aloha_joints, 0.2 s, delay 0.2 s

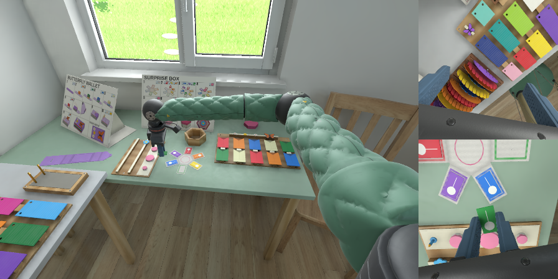R joints 81 36 -91 95 -98 84 -10, 818 -123 62, 0 0 -100, -94 35 0, 23. L joints -60 79 89 125 102 -116 27, 434 612 378, 0 0 -100, 0 -100 0, 110. Torso joints 562. Head -25 37. Camera 138 -33 625, 72 -34 -60, -43 -90 1
[-1.050, 1.378, 1.546, 2.189, 1.782, -2.018, 0.474, 1.00, 1.410, 0.631, -1.581, 1.653, -1.718, 1.469, -0.179, 0.21, 0.562, -0.441, 0.642]

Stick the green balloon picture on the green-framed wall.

[-1.050, 1.379, 1.547, 2.187, 1.783, -2.020, 0.474, 1.00, 1.431, 0.725, -1.619, 1.779, -1.709, 1.448, -0.866, 0.16, 0.560, -0.440, 0.642]
